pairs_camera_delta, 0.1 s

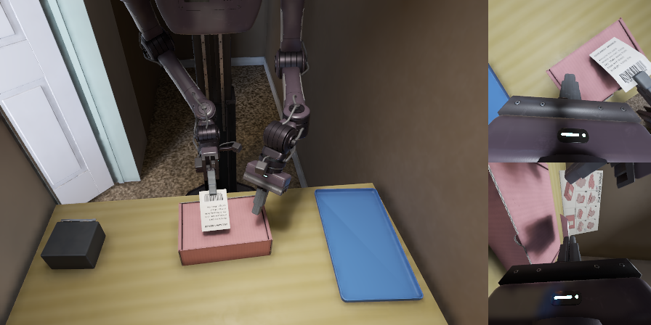R -88 83 887, 13 82 -56, 4 -56 -82, 0. L 35 126 846, -26 91 32, -85 -37 38, 0. Base. Camera 824, 1 -72 -69

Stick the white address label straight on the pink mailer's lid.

R: position x=+0 y=+2 z=+1 | L: position x=-8 y=+3 z=+1 rotation rx=+0.0 ry=+0.0 rz=+0.0 | base forward=+0 left=+0 turn_left=+0.0
